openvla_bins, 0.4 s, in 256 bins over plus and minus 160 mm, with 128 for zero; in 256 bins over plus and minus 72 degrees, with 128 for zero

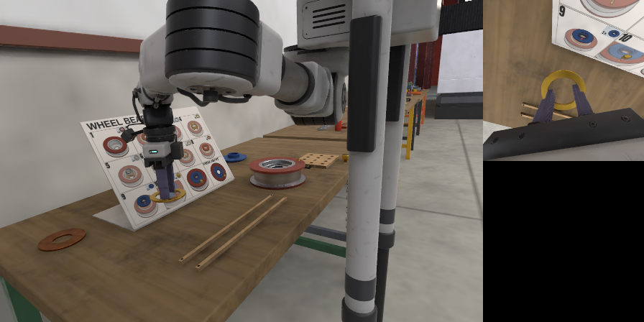R -174 70 667, 6 97 25, 4 -25 97, 35. Base. Camera 324, -7 -96 -25

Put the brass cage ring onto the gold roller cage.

128 128 128 128 128 128 87 117 101 128
